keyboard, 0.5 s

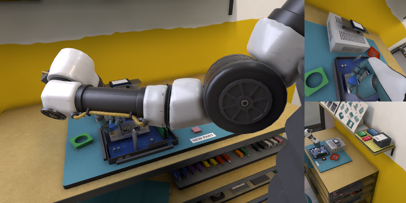R -142 287 471, 0 100 0, 38 0 93, 17, tips 15 30 124, 24 62 126, 6 62 125, -10 42 56, -22 42 51. Base. Camera 356, -3 42 91, 100 7 0

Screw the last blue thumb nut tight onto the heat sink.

> w1 e46 x15
